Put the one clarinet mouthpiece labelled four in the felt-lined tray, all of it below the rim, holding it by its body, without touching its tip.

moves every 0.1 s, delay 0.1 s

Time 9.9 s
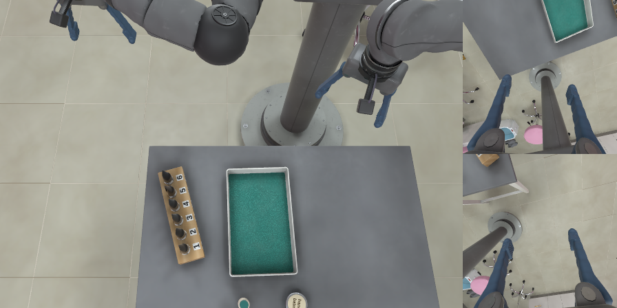C570 R420680393500600500400500506124e491626351 L561676343500600500414500551124e644605347

hold
R500501493499500500500
R499502483498501501494
R498504466495501503500
R498506450492502504491
R499508438489502505500
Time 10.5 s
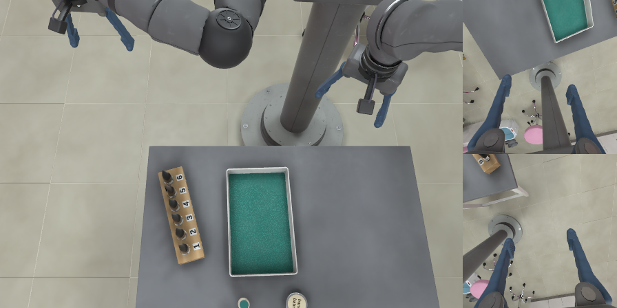C570 R419681384497600496400498507112e495629350 L561676343500600500414500551124e644605347

R501509432487502506493
R504510431487502507500
R507511431487502507492
R510512432486503506500
R514513433486503506493
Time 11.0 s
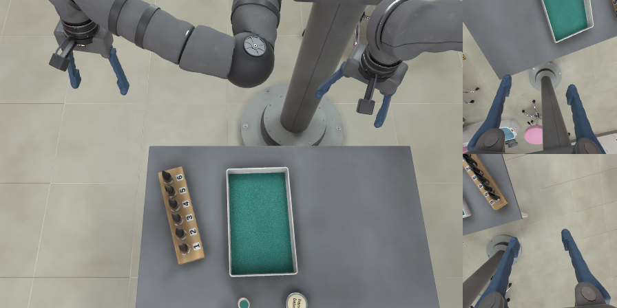C570 R420685355488597479401490512097e506643348 L561676343500600500414500551124e644605347

R518514434486503506500e534547504
R522515435486502506493e536550508
R527517438486502507500e538553512
R531518441486502507500
R527515454489502505500e528554519
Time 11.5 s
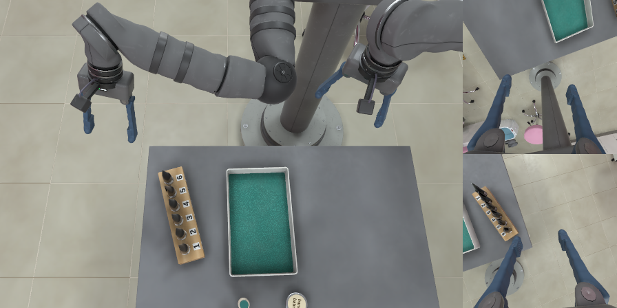C570 R429691329478590462403484518083e521664352 L561676343500600500414500551124e644605347

R517509472492501503500e507550519
Re488545518
Re477543519
Re472540520
R502501497499500500493e471540522
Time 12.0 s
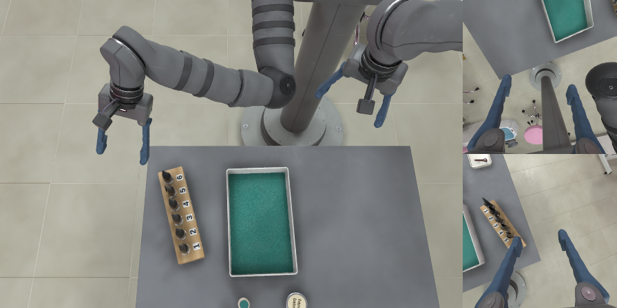C570 R434693322475587457404482520083e519683360 L561676343500600500414500551124e644605347

R514507484496500502500e486542527
R528513469492501504486
R542519460488501505500
R548520458487502505490e537537535
R552521462489502504500e529537539
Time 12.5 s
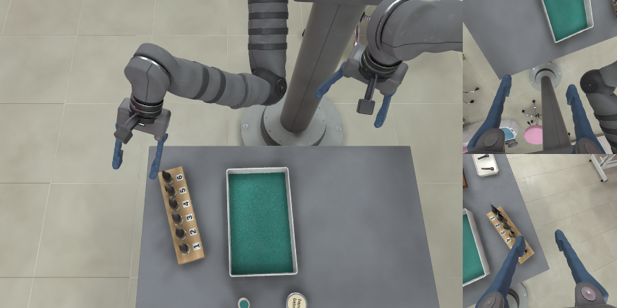C570 R445699311470581449405480524062e522700372 L561676343500600500414500551124e644605347

R554521466492502503494e514537541
R557523470e502535540
R557523475e495529535
R550520481499499500500e498520526
R539516487e499513519
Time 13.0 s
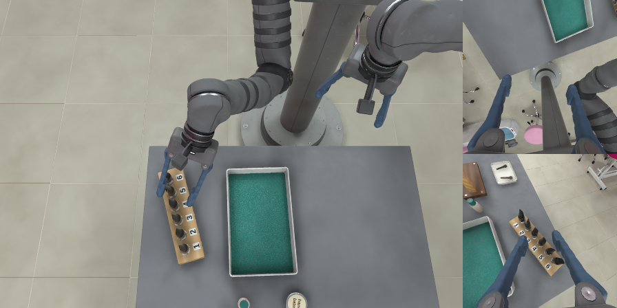C570 R466707299466576445406478527056e525711384 L561676343500600500414500551124e644605347

R523509493e500507511
hold
hold
R500500500
hold
hold
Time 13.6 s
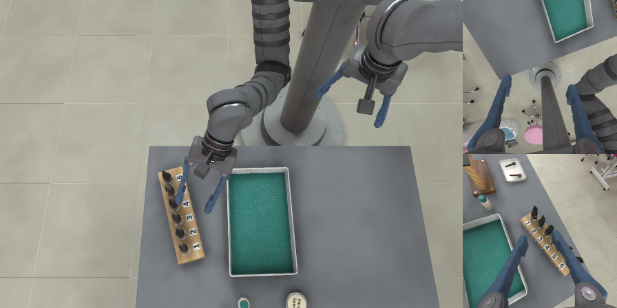C570 R474710296467576444406479526056e525714389 L561676343500600500414500551124e644605347

R497500501500497499500
R493500503501494498500
R488500506501489496500
R484500508502485494500
R481500510502482492500
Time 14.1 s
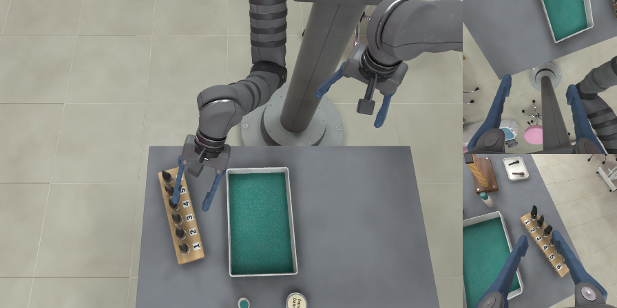C570 R470710298475578442403482517056e520714389 L561676343500600500414500551124e644605347

R480499510503481492500
R480499511503480492500e447497501
R480498511502480492500e445496503
R479498511502481492500e445494505
R480499511502482492500
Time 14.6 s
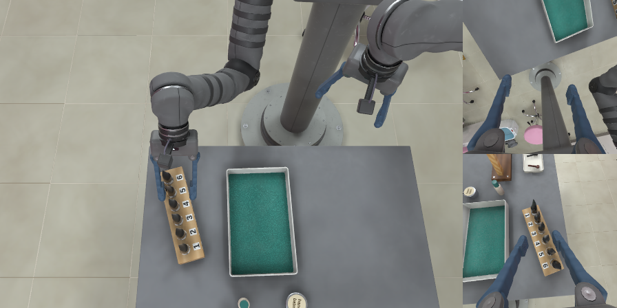C570 R462710302501581442401493488056e499713389 L561676343500600500414500551124e644605347

R484499509502484493500
R488499507501488495500
R493499504501493497500
hold
R499500501
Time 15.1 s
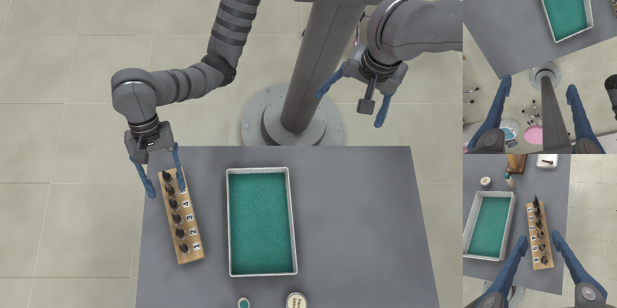C570 R457709305515582445404500473056e486710391 L561676343500600500414500551124e644605347

hold
hold
hold
R501508497
R502518495
R503533491
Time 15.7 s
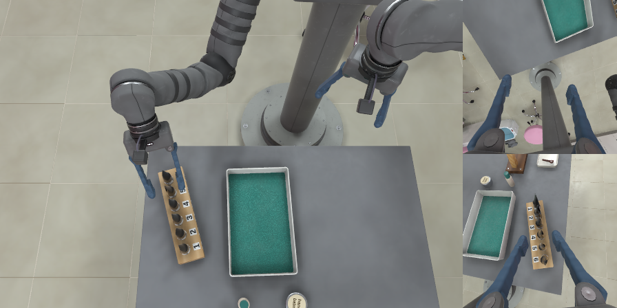C570 R457711304515582445404500473056e488711390 L561676343500600500414500551124e644605347

R503543489e541506492
R503545490500500500500e541505491
R503539492e534503494
R502527495
R501517497
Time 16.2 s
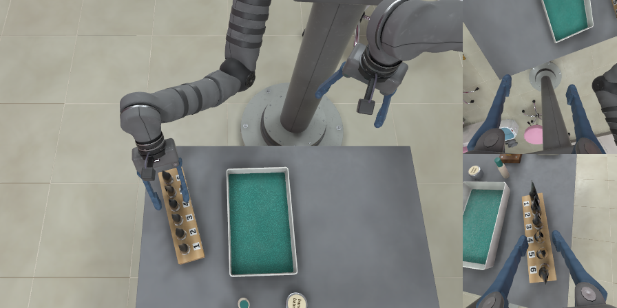C570 R458727301516582445404500472056e502713388 L561676343500600500414500551124e644605347

hold
hold
hold
R500500500500500500460
R500500500500500500460
R500500500500500500460
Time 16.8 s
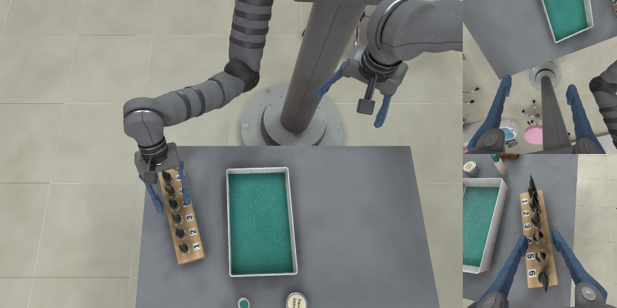C570 R459729300516582445404500472056e503713387 L561676343500600500414500551124e644605347

R500500500500500500460
R500500500500500500480
hold
hold
hold
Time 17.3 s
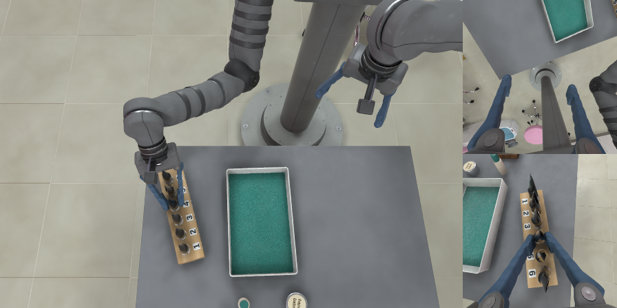C570 R459729300516582445404500472021e503713387 L561676343500600500414500551124e644605347

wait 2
R500495500
R500489500
R500472500
R501458500501499501500
R506454498503495506500e466489496
R513460496506491511500e462488498
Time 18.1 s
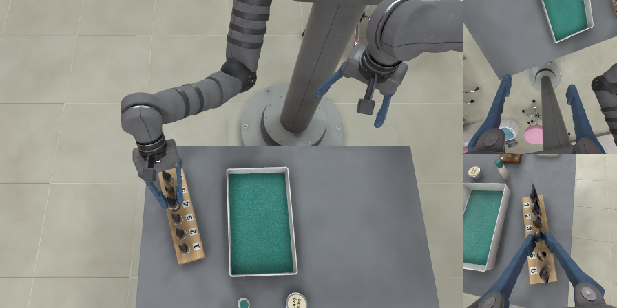C570 R459720300515582445404499472021e497711386 L561676343500600500414500551124e644605347

R520474495509487515500
R523485494509486517500
R524493494510485517500
R524497494509485517500
R523498494510486517500
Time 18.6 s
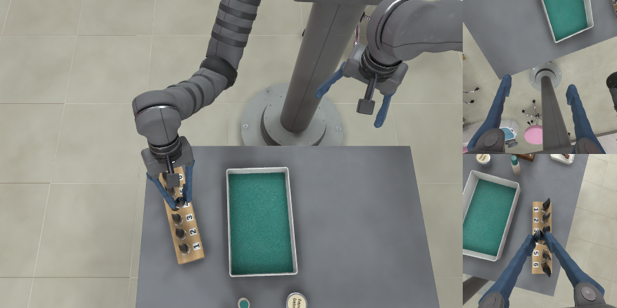C570 R467711298504591458413483455021e485706385 L561676343500600500414500551124e644605347

R524499493510486518500
R524499493510486518500
R524501493510485518500
R524501493509485517500
R524502493509485517500
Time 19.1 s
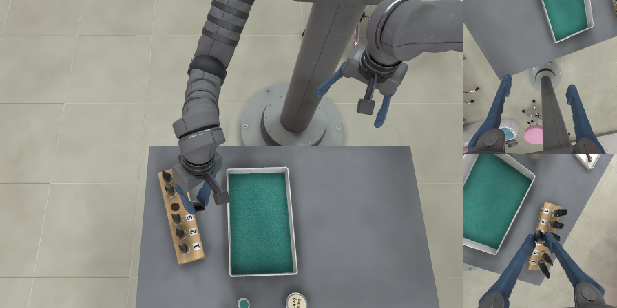C570 R477711295486595471431470434021e479698380 L561676343500600500414500551124e644605347

R524502493509486517500
R524503493510486518500e496476481
R524503492510486518500e499475480
R523503492510486518500
R523504493510486517500
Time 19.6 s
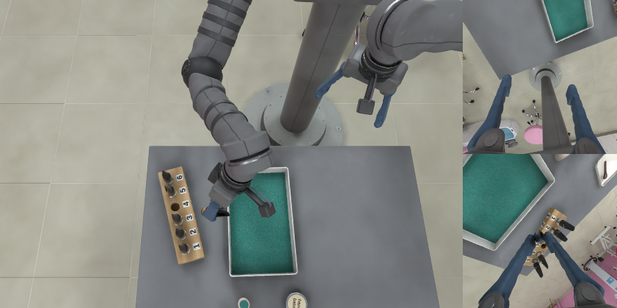C570 R487712292466592480455466418021e478689372 L561676343500600500414500551124e644605347

R523505493510486517500
R524506493510485517500
R524506492510485518500
R524506492509485518500
R523507492509486518500
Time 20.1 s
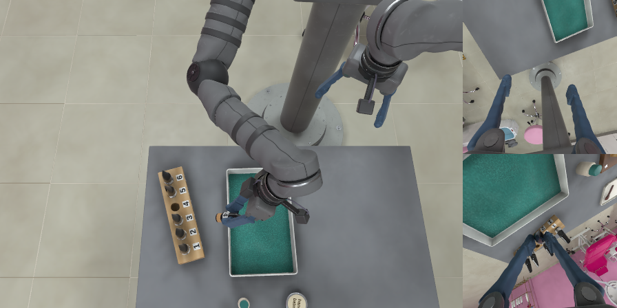C570 R497714289447584484482471406021e485681364 L561676343500600500414500551124e644605347

R523508492509486517500
R522509492510486518500
R522511493510486518500
R521512493510485518500
R519514493509485518500
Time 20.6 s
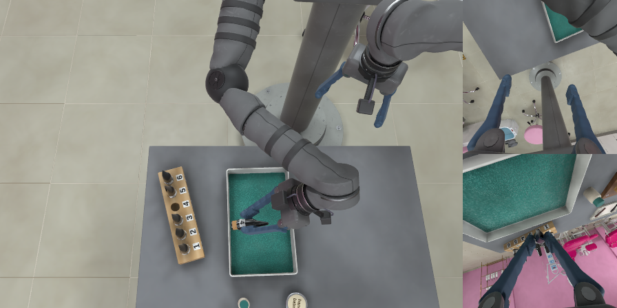C570 R505717286432571483505482402021e495679359 L561676343500600500414500551124e644605347

R518517494509486517500e529507499
R514519495508488515500
R510519496506490512500
R505514498
hold
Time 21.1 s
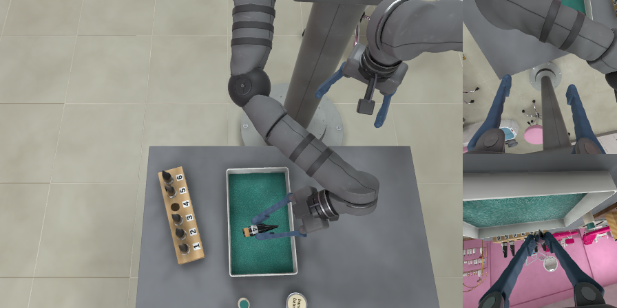C570 R512725283420555477527499404021e508683359 L561676343500600500414500551124e644605347

hold
hold
hold
R500508500
R500516500
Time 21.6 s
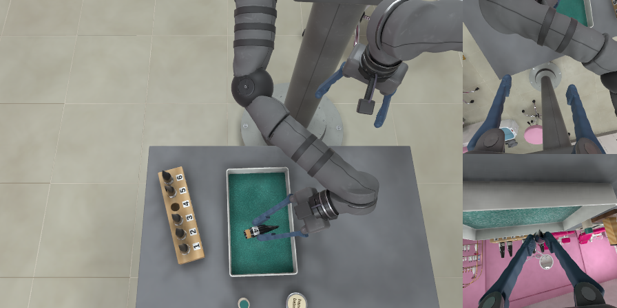C570 R512726283420555476528500404021e509683360 L561676343500600500414500551124e644605347

R501526501
R501529500
R501524500
R501516500
hold
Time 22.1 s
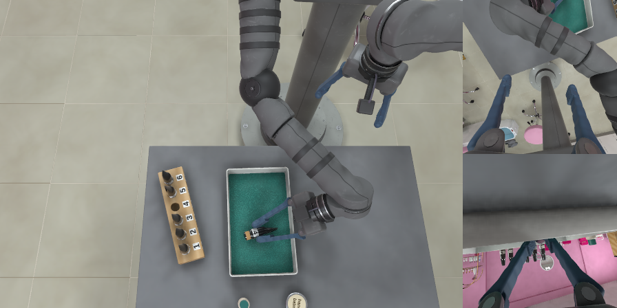C570 R513736283420555477528500404021e514689363 L561676343500600500414500551124e644605347

hold
hold
hold
R500500500500500500534
hold
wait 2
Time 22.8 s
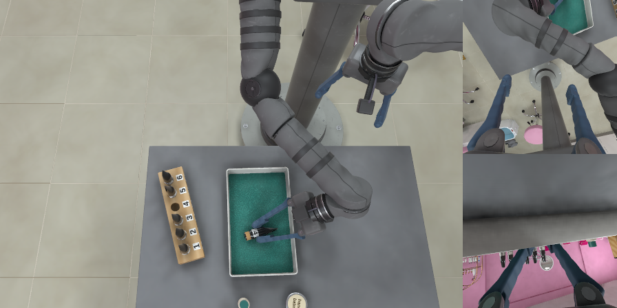C570 R513737283420555476528500404035e514690364 L561676343500600500414500551124e644605347

hold
hold
R500497500
R500493500
R502482500500500500523e492489493
R503468501e487479487
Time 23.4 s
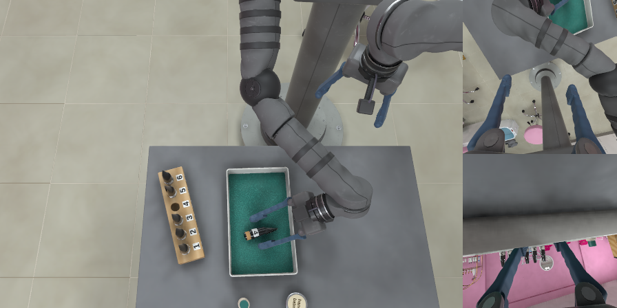C570 R513736283420555476528500404055e513689363 L561676343500600500414500551124e644605347

R506454502500500500540e483469482
R507446502500500500540e482458478
R508449502501500500540e485448476
R507459502501501500540e489446478
R504473502501501500530e494457484
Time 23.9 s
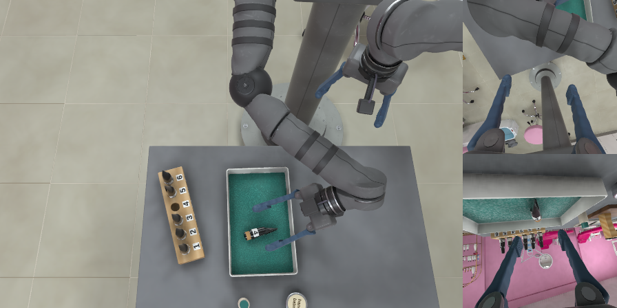C570 R516717284420554475529499404095e506672355 L561676343500600500414500551124e644605347

R502485502
R500494501
hold
hold
hold
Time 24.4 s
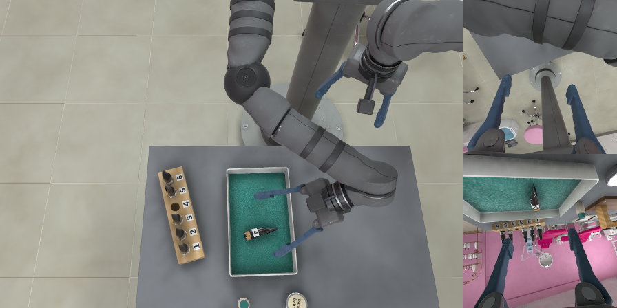C570 R516712284420554476529500404124e505666352 L561676343500600500414500551124e644605347

hold
hold
hold
hold
hold
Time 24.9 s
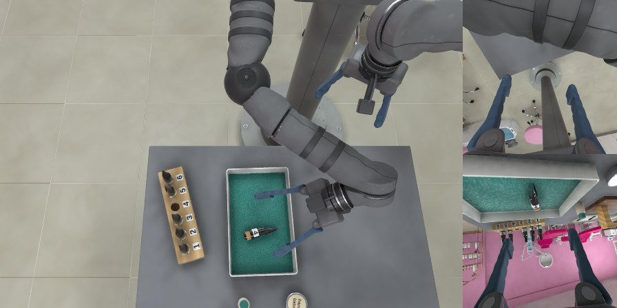C570 R516712284420555476529500404124e505666352 L561676343500600500414500551124e644605347

hold
hold
hold
hold
hold
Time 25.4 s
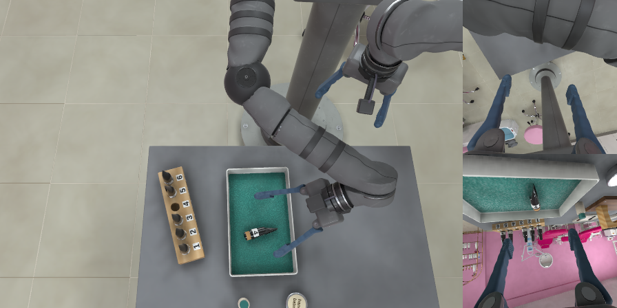C570 R516712284420555476529500404124e505666352 L561676343500600500414500551124e644605347

done
